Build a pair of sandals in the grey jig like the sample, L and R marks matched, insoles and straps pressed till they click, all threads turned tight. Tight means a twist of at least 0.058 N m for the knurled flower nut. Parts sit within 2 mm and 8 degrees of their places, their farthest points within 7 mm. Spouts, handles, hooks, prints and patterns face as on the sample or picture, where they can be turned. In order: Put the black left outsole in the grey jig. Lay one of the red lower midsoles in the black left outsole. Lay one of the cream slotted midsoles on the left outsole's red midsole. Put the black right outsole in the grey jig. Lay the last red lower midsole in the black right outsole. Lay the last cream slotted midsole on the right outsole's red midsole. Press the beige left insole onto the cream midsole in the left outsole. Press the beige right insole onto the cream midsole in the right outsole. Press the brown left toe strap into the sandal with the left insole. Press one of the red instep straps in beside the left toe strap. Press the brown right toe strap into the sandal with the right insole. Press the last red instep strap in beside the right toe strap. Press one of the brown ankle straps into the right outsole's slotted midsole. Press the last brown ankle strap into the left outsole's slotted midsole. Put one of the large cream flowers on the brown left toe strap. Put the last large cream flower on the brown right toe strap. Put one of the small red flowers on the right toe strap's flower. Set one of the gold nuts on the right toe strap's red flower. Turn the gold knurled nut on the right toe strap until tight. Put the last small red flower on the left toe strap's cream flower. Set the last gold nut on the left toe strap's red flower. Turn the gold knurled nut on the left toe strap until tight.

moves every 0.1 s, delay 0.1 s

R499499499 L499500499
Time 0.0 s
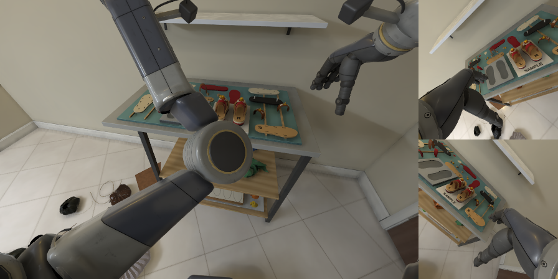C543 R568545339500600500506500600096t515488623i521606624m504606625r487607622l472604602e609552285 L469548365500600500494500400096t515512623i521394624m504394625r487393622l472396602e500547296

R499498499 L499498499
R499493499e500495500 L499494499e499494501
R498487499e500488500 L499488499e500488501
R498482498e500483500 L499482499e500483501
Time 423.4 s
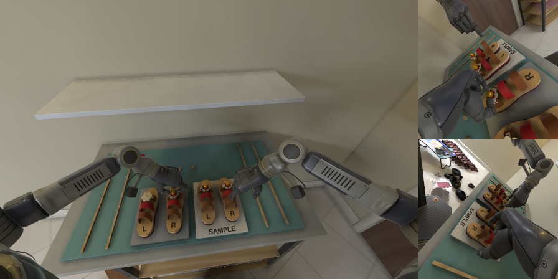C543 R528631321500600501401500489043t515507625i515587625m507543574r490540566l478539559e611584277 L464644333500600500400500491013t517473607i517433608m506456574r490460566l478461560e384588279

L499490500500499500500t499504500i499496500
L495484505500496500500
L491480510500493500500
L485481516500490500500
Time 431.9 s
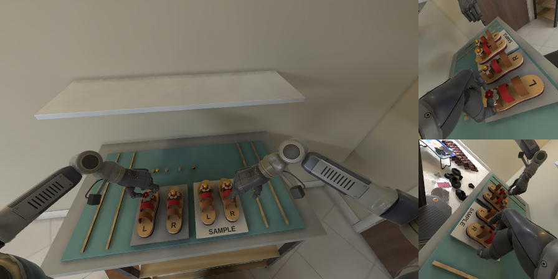C543 R528631321500600501401500489043t515507625i515587625m507543574r490540566l478539559e611584277 L439642330500600500403500476011t518472607i518436608m506455564r490459558l478459553e377588258

L501500500501502501500
hold
L501501499
L501501499
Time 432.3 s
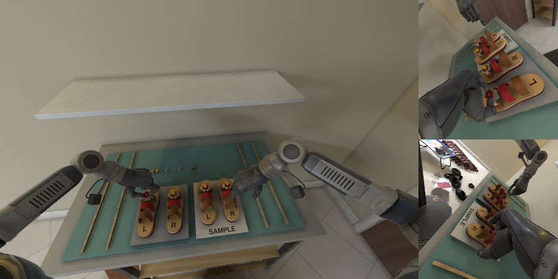C543 R528631321500600501401500489043t515507625i515587625m507543574r490540566l478539559e611584277 L439642330500600501403500477011t518472607i518436608m506455564r490459558l478459553e377587259

L500502499
L500503499
L500504499
L500504499
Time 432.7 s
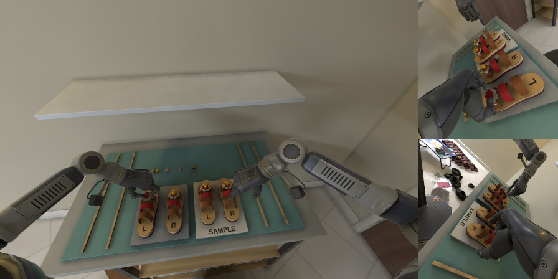C543 R528631321500600501401500489043t515507625i515587625m507543574r490540566l478539559e611584277 L439643330500600501403500477011t518472607i518436608m506455564r490459558l478459553e377588259

L500503499t498498498r500499500
L500502499
hold
hold
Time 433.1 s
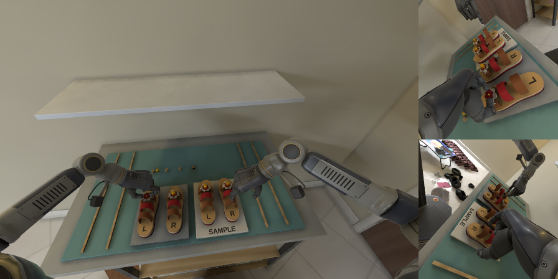C543 R528631321500600501401500489043t515507625i515587625m507543574r490540566l478539559e611584277 L439645330500600501403500477011t517472607i518436609m506455564r490458558l478459553e377589259

hold
Lt500499499i501503498
Lt501500500i500501500
Lt500502500i500498500
Lt499503500i499497500
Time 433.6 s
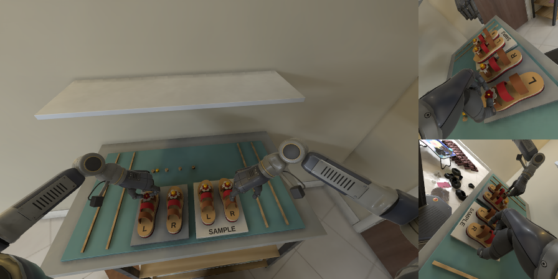C543 R528631321500600501401500489043t515507625i515587625m507543574r490540566l478539559e611584277 L439645330500600501403500477011t517472607i518436608m506455564r490458558l478459553e377589259

Lt499505500i499494500m500500501r500500501l500500501
Lt500502500m500501505r500502503
Lm500500506r500503504l500500502
Li500500499m500500506r500502504l501502503
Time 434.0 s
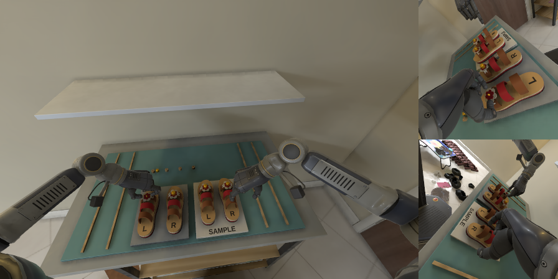C543 R528631321500600501401500489043t515507625i515587625m507543574r490540566l478539559e611584277 L439645330500600501403500477018t516476607i517431608m506456566r490459559l478459553e377589259

Lm500500505r500500502l501502503
Lr500500502l501501503
Lr500500502l500500502
Lm500500501r500500502l500500502
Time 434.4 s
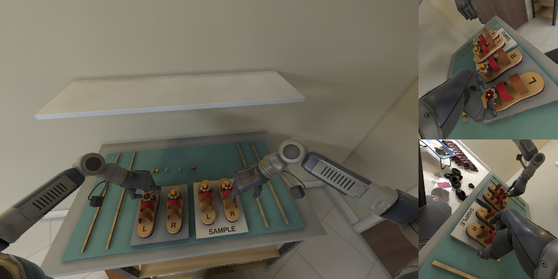C543 R528631321500600501401500489043t515507625i515587625m507543574r490540566l478539559e611584277 L439645330500600501403500477017t517476607i517431608m506456573r490460563l479461557e377589259

Lr500500502l500500502
L501497499r500499502
L501494499
L500489501501498500500t500498499i500502499r500499500
L499484505500496500500t501496499i501504499m500500497r500500497l500499498
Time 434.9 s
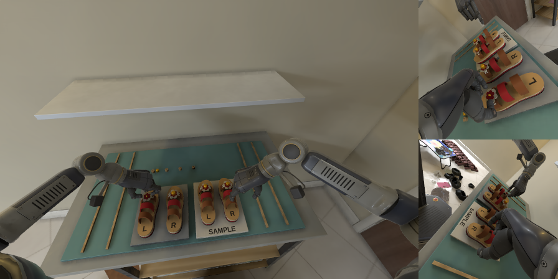C543 R528631321500600501401500489043t515507625i515587625m507543574r490540566l478539559e611584277 L439643330500600501403500477017t517475607i517431608m506456574r490460566l479461559e377589259

L499481509500492500500t500499500i500501500m500501500r500500499l501500500
L499482514500488500500t500497499i500502499m500500499r500500499l500500499e497489506
L499487518500485500500t500501501i500499501m500500502r500500502l500500501e497489507
L498494521500483500500i500499501l500500501
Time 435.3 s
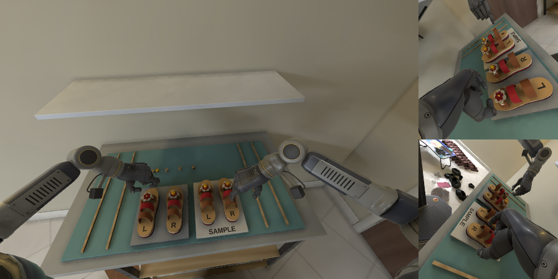C543 R528631321500600501401500489043t515507625i515587625m507543574r490540566l478539559e611584277 L438636334500600501406500466013t517473606i517433607m506457573r490460565l479461559e376585260

L498502522500482500500
L498507522501482500500t500501500
L498511521501482500500
L498512521500482500500
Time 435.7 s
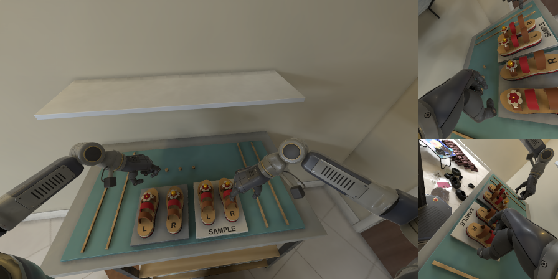C543 R528631321500600500401500489043t515507625i515587625m507543574r490540566l478539559e611584277 L437636344499600500418500443014t517474607i517432608m506456574r490460566l479461560e377584264

L498513521500482500500e504501512
L498512521501482500500e504501512
L498512521501482500500e505503513
L498512521500482500500
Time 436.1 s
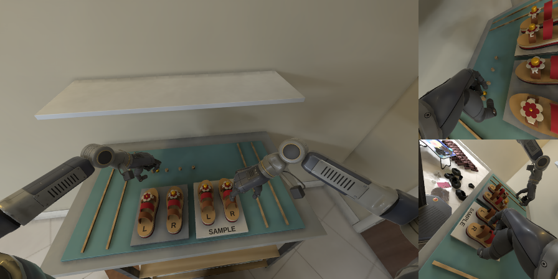C543 R528631321500600501401500489043t515507625i515587625m507543574r490540566l478539559e611584277 L436642353499600500436500423015t517474607i517432608m506456574r490460566l479461560e378585268

L498512521500482500500
L498512521501481500500
L498513521501482500500
L498513520500483500500
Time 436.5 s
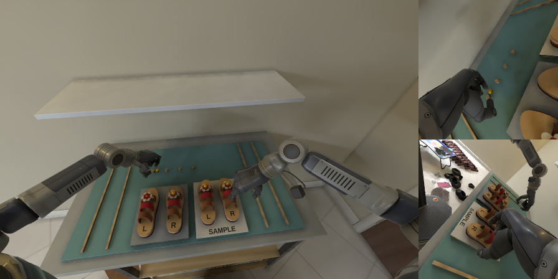C543 R528630321500600501401500489043t515507625i515587625m507543574r490540566l478539559e611584277 L435648363500600500460500408015t517474607i517432608m506456574r490460566l479461560e382588274

L498513517500485500500
L499513513500488501500e511507512
L499511508500492501500e508504509
L500507504501496500500
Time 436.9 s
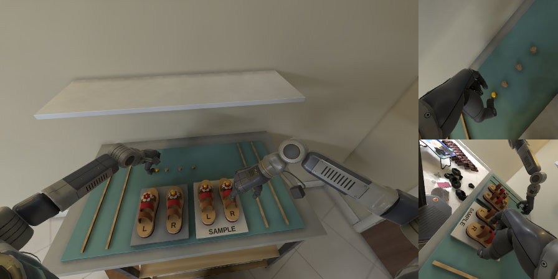C543 R528631321500600501401500489043t515507625i515587625m507543574r490540566l478539559e611584276 L435654371500600499481499402015t517474607i517432608m506456574r490460566l479461560e387592280

L500504501
hold
L500500499
hold
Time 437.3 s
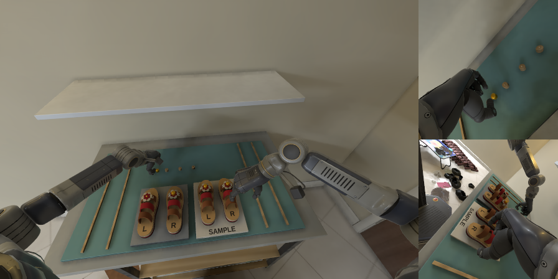C543 R528631321500600501401500489043t515507625i515587625m507543574r490540566l478539559e611584276 L434656372500600500485500401015t517474607i517432608m506456574r490460566l479461560e388594281

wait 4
L500503499500499500500
L500508499
L500512499
L500514499
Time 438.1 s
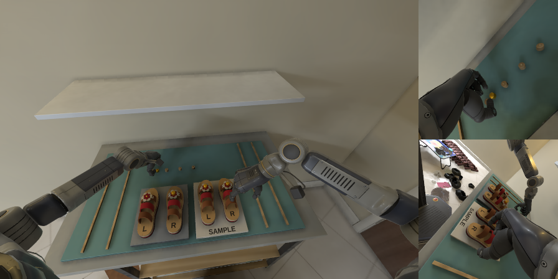C543 R528631321500600501401500489043t515507625i515587625m507543574r490540566l478539559e611584276 L434659372500600500485500401015t517474607i517432608m506456574r490460566l479461560e389595280

L501511498
L500506499
hold
L500500499
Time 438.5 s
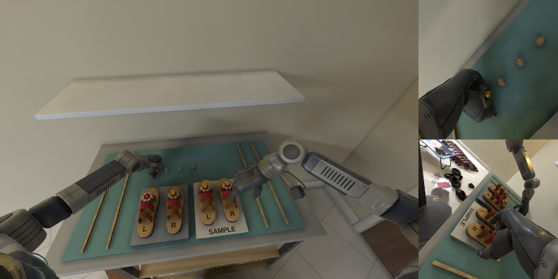C543 R528631321500600501401500489043t515507625i515587625m507543574r490540566l478539559e611584276 L434663372500600500485500401015t517474607i517432608m506456574r490460566l479461560e390597280

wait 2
Lt500496500i500504500
Lt500495500i500505500
L501499499i500505500
Li501505500
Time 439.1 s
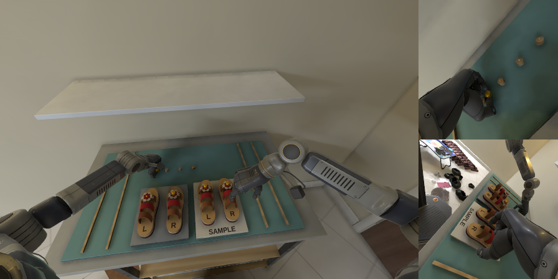C543 R528631321500600501401500489043t515507625i515587625m507543574r490540566l478539559e611584276 L434663372500600500485500401009t517470607i518436608m506456574r490460566l479461560e390597280

Li501505500
Lt501498500i501505500
Lt500497500i500505500
Lt500500499i500501499r500500499
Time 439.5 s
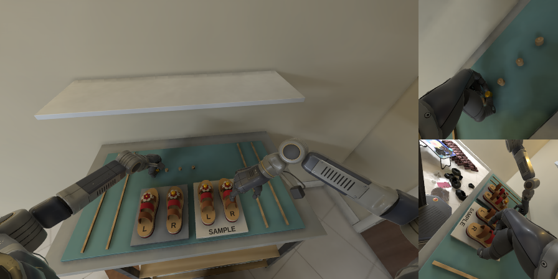C543 R528631321500600501401500489043t515507625i515587625m507543574r490540566l478539559e611584276 L435663372500600500485500401005t518469607i519441609m506456574r490460566l479461560e390597280

Lt500497497i500503497m500500497r500500497l500500498
Li501504497l501500497
Lt501495498i501505498m500500497r500500497
Lt500497499m500500497r500500497l501499497
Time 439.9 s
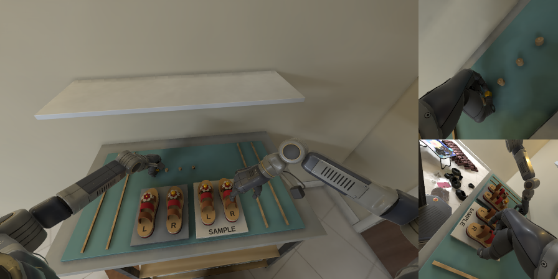C543 R528631321500600501401500489043t515507625i515587625m507543574r490540566l478539559e611584276 L435663372500600500485500401004t518467605i518441608m506456572r490460564l479461557e390597280

Lm500500497r500500497
Lm500500497r500500497l500500498
Lm500500497r500500497l500500498
hold
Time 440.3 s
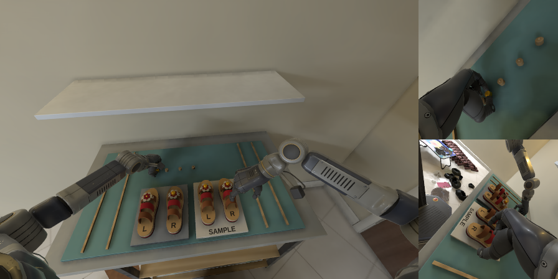C543 R528631321500600501401500489043t515507625i515587625m507543574r490540566l478539559e611584276 L435663372500600500485500401003t518467606i518441608m506456568r490460560l479460554e390597280

Li501506497m500500497r500499498l500499498
L500499499
L500497499
L500495499m500499498r500499498l500499499
L500489499
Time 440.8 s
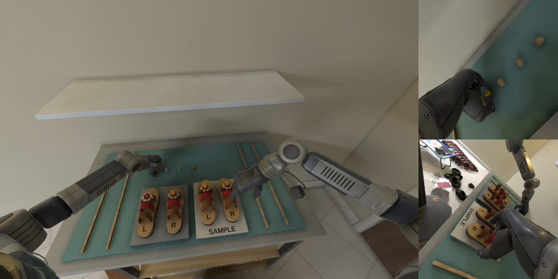C543 R528631321500600501401500489043t515507625i515587625m507543574r490540566l478539559e611584276 L435663372500600500485500401003t518467606i518441608m506456564r490459558l479459552e390597280

L500482497500501500500e494489502
L501478493499505500500r499498499l500500499
L502477489499509500500
L502479485500513500500
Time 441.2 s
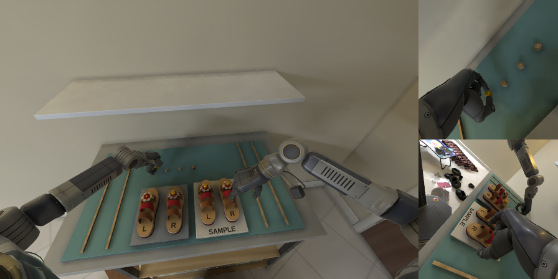C543 R528631321500600500401500489043t515507625i515587625m507543574r490540566l478539559e611584276 L435656371500600500482500402004t518467606i518441608m506455563r490458556l478458551e387593280

L502482481500516500500
L502485478500518500500
L502486477500519500500
L502487477500519499500e490489487
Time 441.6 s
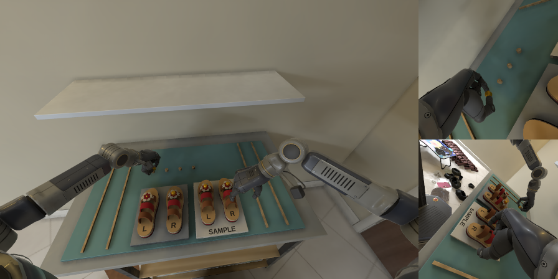C543 R528631321500600500401500489043t515507625i515587625m507543574r490540566l478539559e611584276 L435649364499600500461500408004t518467606i518441608m506455563r490457556l478458551e382588275

L502487478500519499500
L503487478500520500500
L503487478500520500500
L503487477500519500500
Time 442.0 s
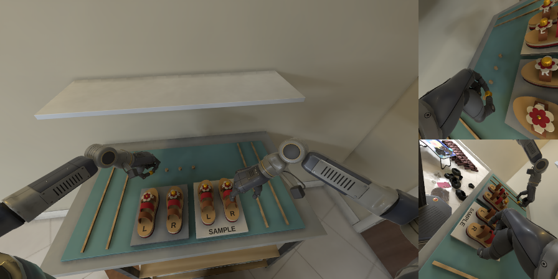C543 R528631321500600500401500489043t515507625i515587625m507543574r490540566l478539559e611584277 L436643354500600500436500423004t518467606i518441608m506455563r490457556l478458551e378584269

L502487477500519500500
L502487477499519500500
L502487478499519500500e497494497
L503490478500520500500e498494499
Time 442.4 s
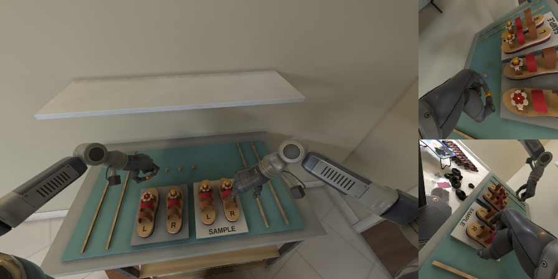C543 R528631321500600501401500489043t515507625i515587625m507543574r490540566l478539559e611584277 L437638345500600500417500444004t518467606i518441608m506455563r490457556l478458551e377584265

L503493478500519500500
L502499478500518500500
L502505480500517500500
L502510483500514500500
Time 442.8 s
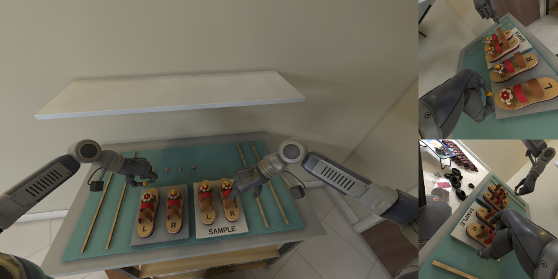C543 R528631321500600501401500489043t515507625i515587625m507543574r490540566l478539559e611584277 L438635335500600500405500470004t518467606i518441608m506455563r490457556l478458551e376583263

L502513487499511500500
L501511492499506500500
L501508496500503500500
hold
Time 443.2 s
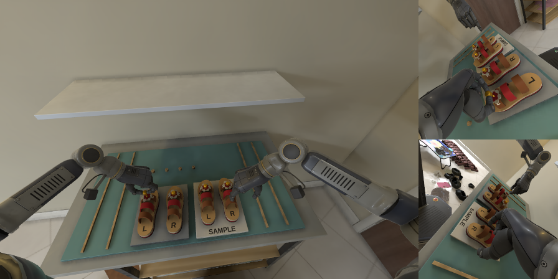C543 R528631321500600501401500489043t515507625i515587625m507543574r490540566l478539559e611584277 L439640330500600500401500487004t518467606i518441608m506455563r490457556l478458551e377586262

hold
hold
hold
Lt499498499i501506496
hold
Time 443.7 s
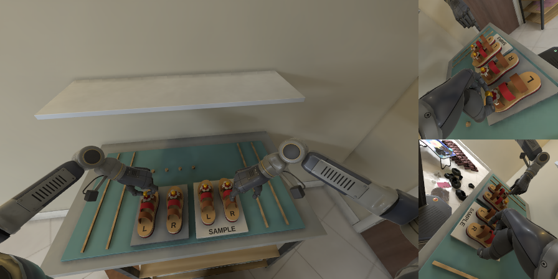C543 R528631321500600501401500489043t515507625i515587625m507543574r490540566l478539559e611584277 L439641330500600500401500488004t518467606i518441608m506455563r490457556l478458551e377586262

hold
hold
hold
L500501499
L501502500
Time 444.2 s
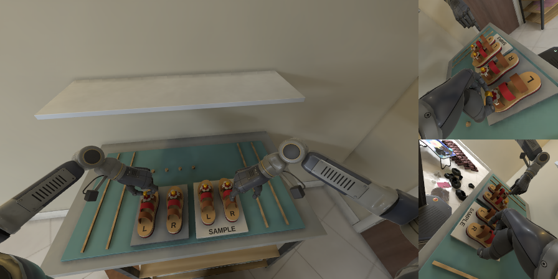C543 R528631321500600501401500489043t515507625i515587625m507543574r490540566l478539559e611584277 L439641330500600500401500488004t517467606i518441608m506455563r490457556l478458551e377586262

L501502500
L500502499
L500502499
L500503499
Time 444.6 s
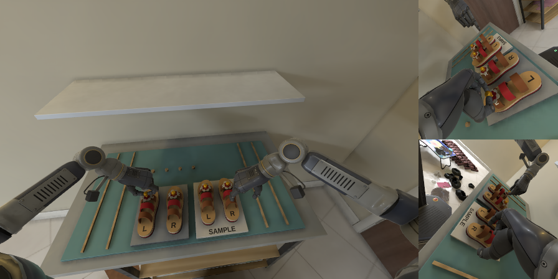C543 R528631321500600501401500489043t515507625i515587625m507543574r490540566l478539559e611584277 L439642330500600500401500488004t517467606i518441608m506455563r490457556l478458551e377587262

L500504499
L500505499e500498502
Le500497503
hold
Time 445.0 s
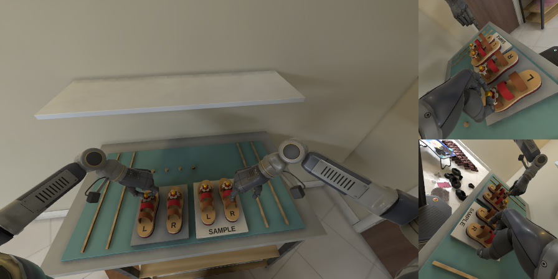C543 R528631321500600501401500489043t515507625i515587625m507543574r490540566l478539559e611584277 L439644330500600500401500488004t517467606i518441608m506455563r490457556l478458551e377587262

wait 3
L500500499
L500501499
hold
hold
L500500499500508501500t499497499i501507497
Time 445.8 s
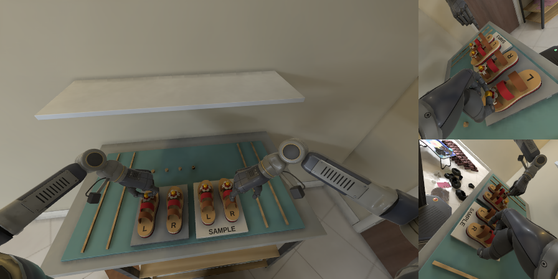C543 R528631321500600501401500489043t515507625i515587625m507543574r490540566l478539559e611584277 L439644330500600500401500487004t517467606i518441607m506455563r490457556l478458551e377587262

L500500499500519501500t500496498
L501500499499535500500i502508496
L501500499500548500500t500497498i501506497e514490548
L501500498500554500500t500499499i500502499
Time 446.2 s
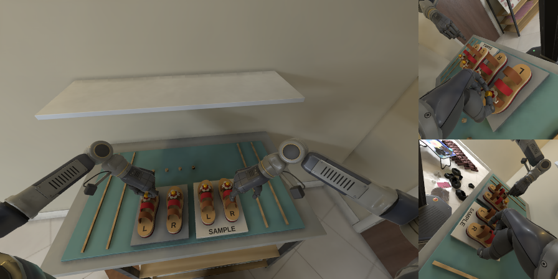C543 R528631321500600501401500489043t515507625i515587625m507543574r490540566l478539559e611584277 L439644330500600500403500525004t517467606i519441607m506455563r490457556l478458551e379587270

L501500498500551500500t500501500i500499500e521486547
L501500499500525500500t500503500i500498500
L500499499500494501500i500498500
L499499499500468501500
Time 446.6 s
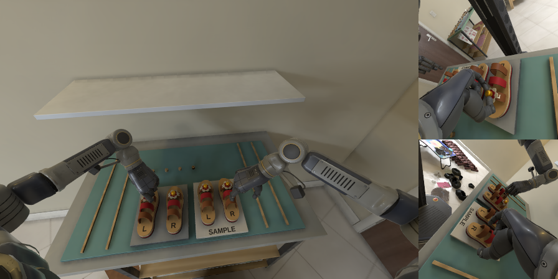C543 R528631321500600500401500489043t515507625i515587625m507543574r490540566l478539559e611584276 L439644329500600500428500569007t517469606i518439608m506455563r490457556l478458551e386582286

L498499499500452500500i500498500m500500501r500501501l500500501e482511458
L498500499500445500500t500499500m500501504r500502504l500501503
L499500499500444500500m500501507e485509448
L499499500501445500500m500501507r501503504l501502505
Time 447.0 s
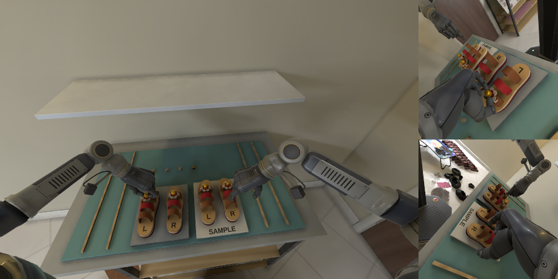C543 R528631321500600501401500489043t515507625i515587625m507543574r490540566l478539559e611584277 L439644330499600500400499506008t517470606i518437608m506456566r490458558l478459553e380586270

L499499499501447500500m500500506r500501505l501500503e493501457
L500499498500451500500m500500504l500499503
L500499498500455499500r500499503l500500502e502509473
L500499499501460499500t500495500i500505500m500500502r500500503l501501503
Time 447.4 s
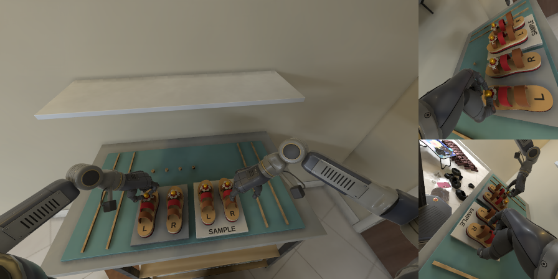C543 R528631321500600501401500489043t515507625i515587625m507543574r490540566l478539559e611584277 L438644330499600499424499435008t517469606i518437608m506457573r490460563l478459557e376587252

L500499500501469500500
L499499500500483500500i500505500
L500499500500501500500t501500499i500501499
L500500499500518501500t501497498i501503498m500500498r500500498l500500499
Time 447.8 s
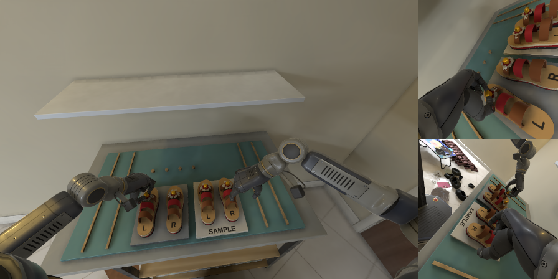C543 R528630321500600501401500489043t515507625i515587625m507543574r490540566l478539559e611584277 L438644330500600500451500413004t517467607i518440609m506457574r490460566l479461559e378593245

L500501499499532501500t501495496i501505496m500500497r500500497l500500497
L500500500499540500500i501505497m500500497r500500497
L501499500500545499500t500494498i501506498m500500497r500500497l501499497
L502499500501550499500i501506498m500500497r500500497
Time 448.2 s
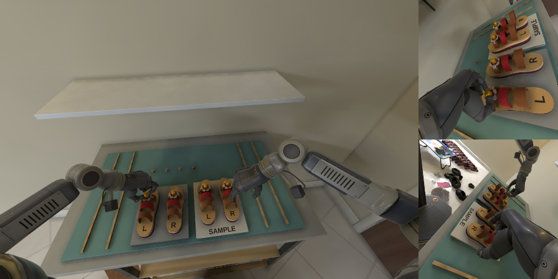C543 R528631321500600501401500489043t515507625i515587625m507543574r490540566l478539559e611584277 L438644330499600499416499446003t518466605i518440607m507457571r490460563l479460557e375586252

L502499499501554500500m500500497r500500497l501499498
L502499499500555500500m500500497r500500497l500500498e513495552
L502499498500556500500
L502499498500556500500m500500497r500500498l500500498e520488554
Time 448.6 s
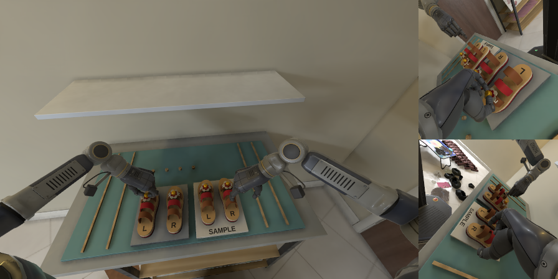C543 R528631321500600501401500489043t515507625i515587625m507543574r490540566l478539559e611584277 L439644330499600500403499523003t518466606i518440608m507457567r490460559l479460554e379585269

L502499498500546500500t500498499i501503499m500500499r500500499l500500499
L501499498500531500500t500501500i500499500m500500501r500500501l500500501
L500499498500512500500t500502500i500498500m500500502
L500500498500494501500t500502500i499497500e498499497
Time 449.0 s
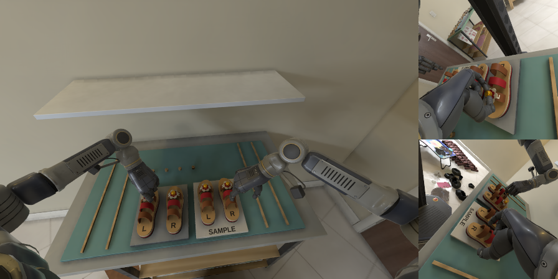C543 R528631321500600500401500489043t515507625i515587625m507543574r490540566l478539559e611584276 L439644329500600500431500573005t518467607i518439608m507457567r490460559l478460553e386582286

L499500499500474501500
L498500500500456500500i500499500e482508463
L499500500501447500500m500500501
L499499499501445500500m500500503r500500502l500500502e483509447
